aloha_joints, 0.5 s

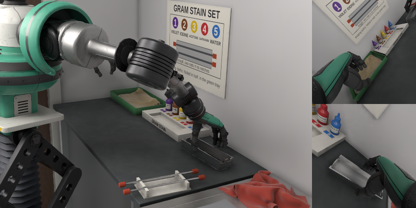R joints 6 89 -33 117 34 -42 70, 426 -398 894, 3 1 -100, 97 -24 3, 71, tips 15 5 125, 21 91 126, 4 92 125, -12 92 122, -28 93 108. L joints 23 39 -8 105 68 -71 -27, 517 211 1016, 16 -18 -97, -67 70 -24, 34, tips 15 -23 124, 21 -72 125, 4 -72 125, -13 -72 122, -27 -74 109. Torso joints 334. Base. Camera -574 -1107 1422, 70 65 -31, 69 -73 1
[0.402, 0.678, -0.140, 1.838, 1.189, -1.237, -0.464, 0.35, 0.015, -0.023, 0.124, 0.021, -0.072, 0.125, 0.004, -0.072, 0.125, -0.013, -0.072, 0.122, -0.027, -0.074, 0.109, 0.104, 1.550, -0.579, 2.035, 0.598, -0.727, 1.221, 0.74, 0.015, 0.005, 0.125, 0.021, 0.091, 0.126, 0.004, 0.092, 0.125, -0.012, 0.092, 0.122, -0.028, 0.093, 0.108, 0.334, 0.000, 0.000, 0.000]

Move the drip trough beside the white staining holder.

[0.402, 0.678, -0.140, 1.838, 1.189, -1.237, -0.464, 0.35, 0.015, -0.023, 0.124, 0.021, -0.072, 0.125, 0.004, -0.072, 0.125, -0.013, -0.072, 0.122, -0.027, -0.074, 0.109, 0.097, 1.509, -0.586, 2.009, 0.564, -0.725, 1.216, 0.75, 0.015, 0.003, 0.124, 0.021, 0.090, 0.126, 0.004, 0.091, 0.125, -0.012, 0.091, 0.122, -0.028, 0.093, 0.108, 0.334, 0.000, 0.000, 0.000]
